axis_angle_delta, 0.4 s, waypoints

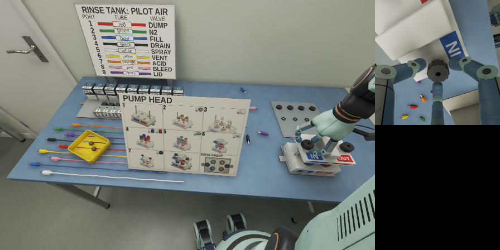R 247 -265 137, 1 0 -100, -33 95 0, 41, tips 0 -28 147, 25 14 146, -25 15 146. Base. Head -10 53. Camera 48 197 610, 59 -11 -80, -17 -98 0

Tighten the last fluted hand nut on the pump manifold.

position: 0.0 0.0 0.0; rotation: 0.04 0.00 1.00 1.2; gripper: 3.3; thumb: 0.0 0.5 0.0; index: -0.4 -0.2 0.0; middle: 0.4 -0.2 0.0
base: 0.0 0.0 0.0
